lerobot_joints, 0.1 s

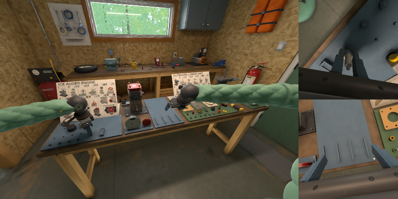R joints 114 74 -114 136 -119 69 -111, 647 -337 126, 57 -1 -82, -1 -100 0, 106. L joints 92 54 -97 119 -92 85 5, 667 223 30, 0 0 -100, 87 50 0, 20. Torso joints 524. Base. Camera 148 -25 518, 84 -23 -50, -26 -97 0
{"right_j1.pos": 113.5, "right_j2.pos": 73.6, "right_j3.pos": -113.6, "right_j4.pos": 136.1, "right_j5.pos": -119.1, "right_j6.pos": 69.5, "right_j7.pos": -111.0, "right_grip.pos": 96, "left_j1.pos": 91.5, "left_j2.pos": 54.1, "left_j3.pos": -96.6, "left_j4.pos": 119.2, "left_j5.pos": -92.1, "left_j6.pos": 84.8, "left_j7.pos": 5.0, "left_grip.pos": 18, "t1.pos": 524.3, "forward.pos": 0.0, "left.pos": 0.0, "turn_left.pos": 0.0}

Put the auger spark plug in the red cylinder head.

{"right_j1.pos": 113.6, "right_j2.pos": 73.6, "right_j3.pos": -113.6, "right_j4.pos": 136.1, "right_j5.pos": -119.1, "right_j6.pos": 69.5, "right_j7.pos": -111.0, "right_grip.pos": 96, "left_j1.pos": 92.7, "left_j2.pos": 54.0, "left_j3.pos": -95.5, "left_j4.pos": 119.3, "left_j5.pos": -90.5, "left_j6.pos": 86.2, "left_j7.pos": 5.6, "left_grip.pos": 9, "t1.pos": 524.3, "forward.pos": 0.0, "left.pos": -0.1, "turn_left.pos": 0.0}
